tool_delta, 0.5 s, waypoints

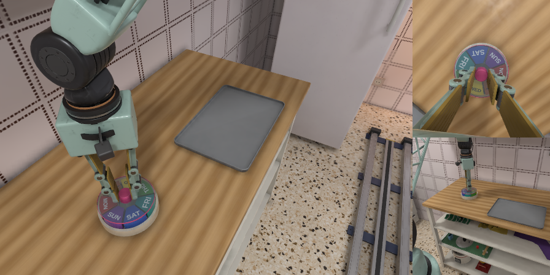R -184 524 374, 0 100 0, -98 0 -21, 29. Camera 611, 1 69 72, 100 -1 0

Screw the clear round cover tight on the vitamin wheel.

R500500501500500578472
